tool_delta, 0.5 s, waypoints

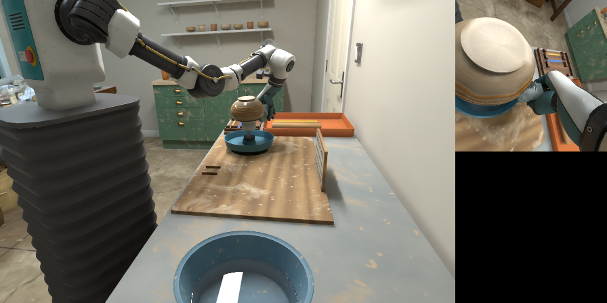R 149 294 1109, 16 98 -15, -60 22 77, 0, tips 16 46 121, 22 59 125, 4 56 125, -13 51 122, -28 54 109. Base. Camera 412, -2 36 93, 100 5 0

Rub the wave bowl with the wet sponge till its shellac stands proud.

R497527471498485487500t502521489i498483493m500492496 B500500500
